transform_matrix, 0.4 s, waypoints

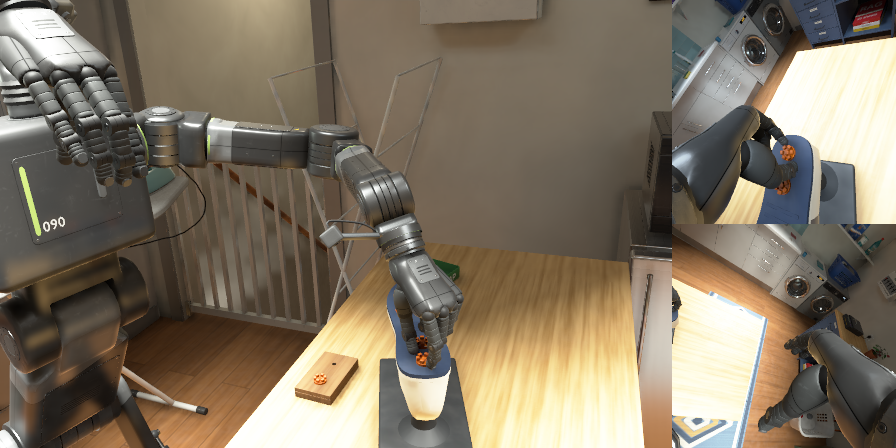R 440 -153 1359, 0 0 -100, 100 0 0, 96, tips 15 -12 123, 21 106 124, 4 106 125, -13 107 122, -28 104 102. L 587 180 1017, -1 0 -100, -93 38 1, 15, tips 15 -27 124, 15 -69 125, 7 -45 63, -10 -42 56, -22 -41 51. Base. Camera 949 -421 1480, -60 72 -35, 78 62 -6
right matrix: 0.001 1.000 0.002 0.440 1.000 -0.001 -0.001 -0.153 -0.001 0.002 -1.000 1.359; gripper: 0.096; thumb: 0.015 -0.012 0.123; index: 0.021 0.106 0.124; middle: 0.004 0.106 0.125; ring: -0.013 0.107 0.122; little: -0.028 0.104 0.102
left matrix: -0.378 -0.926 -0.007 0.587 -0.926 0.378 0.000 0.180 0.003 0.006 -1.000 1.017; gripper: 0.015; thumb: 0.015 -0.027 0.124; index: 0.015 -0.069 0.125; middle: 0.007 -0.045 0.063; ring: -0.010 -0.042 0.056; little: -0.022 -0.041 0.051
base: 0.000 0.000 0.000

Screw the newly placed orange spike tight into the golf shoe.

right matrix: 0.000 1.000 -0.002 0.441 1.000 0.000 0.000 -0.153 0.000 -0.002 -1.000 1.359
left matrix: 0.271 -0.963 -0.001 0.589 -0.963 -0.271 -0.002 0.181 0.002 0.001 -1.000 1.017; thumb: 0.014 -0.027 0.124; index: 0.015 -0.071 0.125; little: -0.021 -0.041 0.052
